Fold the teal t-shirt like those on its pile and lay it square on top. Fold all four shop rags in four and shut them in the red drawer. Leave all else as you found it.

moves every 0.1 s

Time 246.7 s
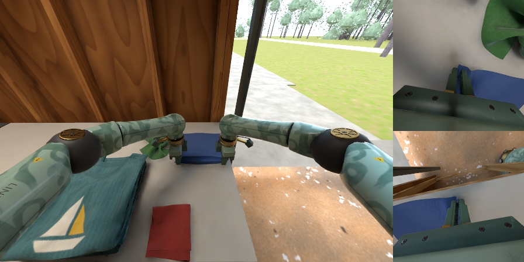C535 R531629358500600505500505400006e573554301 L477627360500600505500495600009e435555302 E500536

L499507502
R501503503 L499507502
hold
hold
hold
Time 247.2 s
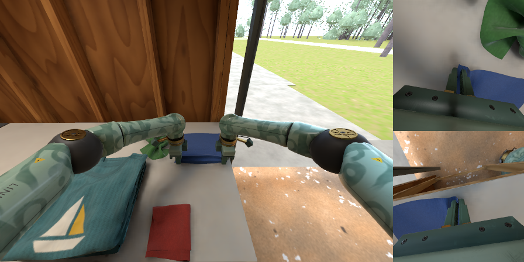C535 R531629359500600505500505400006e572554301 L477627361500600505500495600009e436555302 E500536

R500497494501500500500e509492499 L499502494501500500500
R499492486e516486498 L499497487e482487499
R499488482502500500495e519484497 L498492481502500500500
R499486481 L499488479
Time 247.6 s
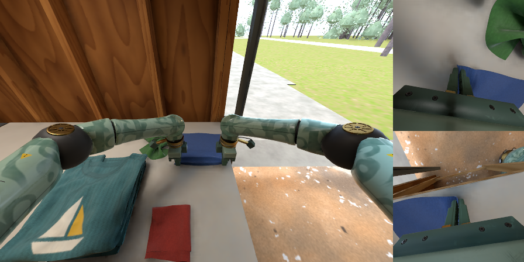C535 R531626354500600507500507400004e578549300 L476626356500600507500493600006e430550301 E500536

R500486481502500500500 L499487480502500500500
R500487481 L499488481
R500490478501500500500 L499490478
R499493475 L499492474500500500500
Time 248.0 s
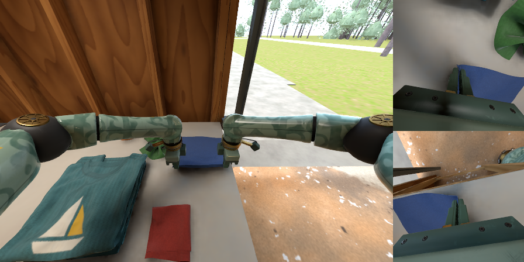C535 R530621346500600509500509400003e584544298 L476621347500600509500491600005e422545300 E500536

R499494473 L499493472
R499494473 L499494472
R499494473 L499494472
R500494473 L499494471
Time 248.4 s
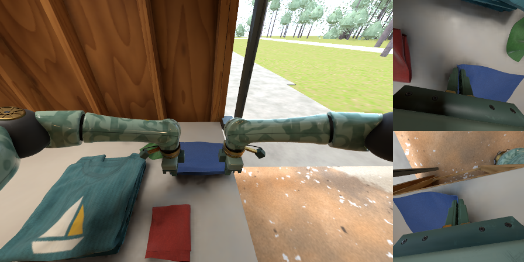C535 R530619335500600509500509400003e590540296 L476619336500600509500491600005e416540298 E500536

R500494473 L499494472
R500494472 L499494472
R500494473e506489495 L499494472e493488496
R499494473 L499493472e494487496
